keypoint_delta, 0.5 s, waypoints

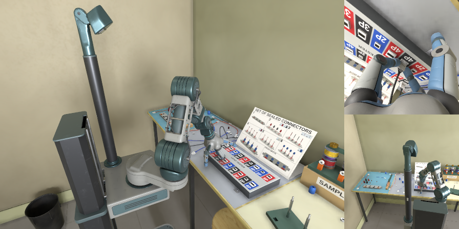R 248 668 903, 43 89 14, -29 -2 96, 15, tips 0 -17 156, 101 0 154, 0 18 156, -101 0 154. Base. Camera 731, -2 40 92, 100 5 0

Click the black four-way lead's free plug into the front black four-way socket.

R501500499504501483495500514t500492502i523500484m500508502r477500483 B500500500
